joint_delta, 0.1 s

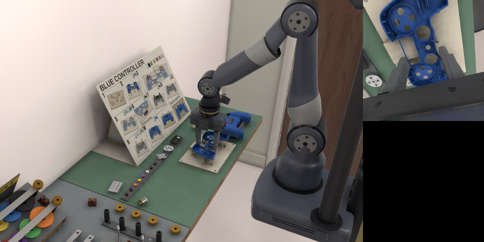R joints -8 18 114 0 49 98, 370 42 52, -1 0 -100, -100 1 1, 51. Torso joints 459. Base. Camera -60 1180 858, 36 -78 -51, -90 -44 4

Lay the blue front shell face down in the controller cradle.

R500515507500477500492 B500500500
